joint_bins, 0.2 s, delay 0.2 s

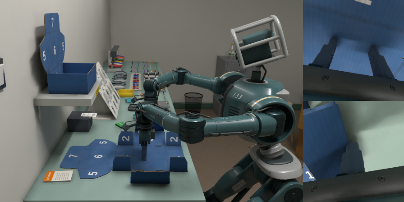R joints 94 43 -91 102 -83 84 -119, 464 -151 61, 1 15 -99, -4 -99 -15, 0. L joints 91 17 -95 82 91 -86 64, 498 37 15, 1 0 -100, -1 -100 0, 59. Torso joints 267. Base. Camera 542 1200 627, -6 -95 -30, -100 5 2

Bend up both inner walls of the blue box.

128 126 130 127 130 127 129 0 128 128 128 128 128 128 128 139 128 128 128 128
